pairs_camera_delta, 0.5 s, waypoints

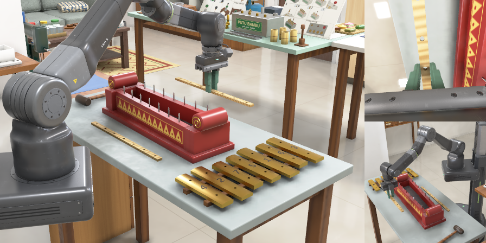R 101 -116 1723, 1 93 38, -78 24 -58, 17. Base. Camera 1441, -1 -93 -37

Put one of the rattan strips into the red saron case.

position x=-104 y=-23 z=-51 rotation rx=+0.0 ry=-0.7 rz=+0.3 grip=-17 | base forward=+0 left=+0 turn_left=+0.0
